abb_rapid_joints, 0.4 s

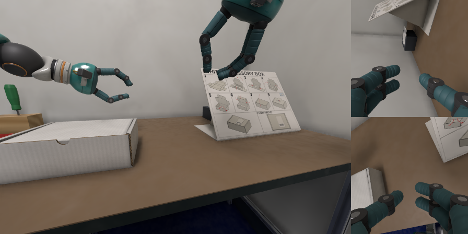R joints 112 73 -56 133 -95 79 5, 460 -88 1017, 46 30 -84, -1 -94 -34, 16, tips 0 -17 145, 12 16 146, -12 16 146. L joints 121 88 -113 106 46 19 48, 617 177 976, 57 -78 -26, -17 21 -96, 26, tips 0 22 146, 12 -21 147, -12 -21 146. Torso joints 389. Base. Head 0 12. Camera 189 0 967, 98 0 -21, 0 -100 0
T_ROB_R: MoveAbsJ [112.0,73.1,-55.8,132.7,-95.3,79.5,4.7], vmax, fine, tool0;
T_ROB_R: g_MoveTo 16.0;
T_ROB_R: Set_thumb [0.0,-17.3,145.4];
T_ROB_R: Set_index [11.5,16.0,146.4];
T_ROB_R: Set_middle [-11.5,15.7,146.3];
T_ROB_L: MoveAbsJ [120.7,87.8,-113.0,106.0,46.3,18.9,48.4], vmax, fine, tool0;
T_ROB_L: g_MoveTo 26.3;
T_ROB_L: Set_thumb [0.0,22.1,145.9];
T_ROB_L: Set_index [11.5,-21.1,146.9];
T_ROB_L: Set_middle [-11.5,-21.4,146.5];
Set_torso [389.1];
Set_base [0.0,0.0,0.0];
Set_head [0.0,12.1];

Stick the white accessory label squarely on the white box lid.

T_ROB_R: MoveAbsJ [112.2,73.0,-55.8,133.0,-95.2,79.7,5.1], vmax, fine, tool0;
T_ROB_R: g_MoveTo 16.5;
T_ROB_R: Set_thumb [0.0,-17.4,145.0];
T_ROB_R: Set_index [11.5,16.3,146.5];
T_ROB_R: Set_middle [-11.5,16.1,146.5];
T_ROB_L: MoveAbsJ [120.7,88.4,-112.9,106.5,46.3,18.8,48.2], vmax, fine, tool0;
T_ROB_L: g_MoveTo 26.1;
T_ROB_L: Set_thumb [0.0,22.2,145.9];
T_ROB_L: Set_index [11.5,-21.2,146.9];
T_ROB_L: Set_middle [-11.5,-21.3,147.3];
Set_base [85.1,-57.9,-11.4];
Set_head [-0.2,12.3];
